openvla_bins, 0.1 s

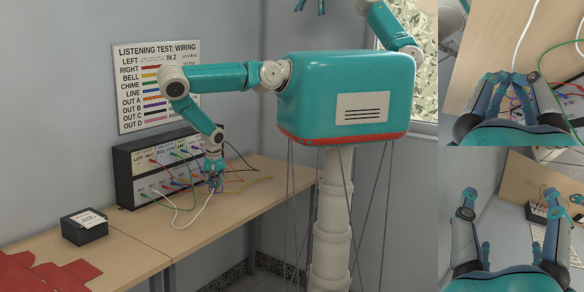R 402 -596 1860, -12 91 39, -91 5 -40, 126, tips 0 -73 123, 72 0 123, 0 72 123, -72 0 123. L -17 150 1622, 3 89 45, -76 31 -57, 4, tips 0 7 121, 6 0 122, 0 -11 124, -12 0 124. Base. Camera 1485, -1 -96 -29

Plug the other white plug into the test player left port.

128 128 128 128 128 128 255 128 128 128 128 128 128 128 128 128 128 128 128 116 123 117 128 112 123 0 128 128 128 128 128 128 128 128 128 128 128 128 128 128 128
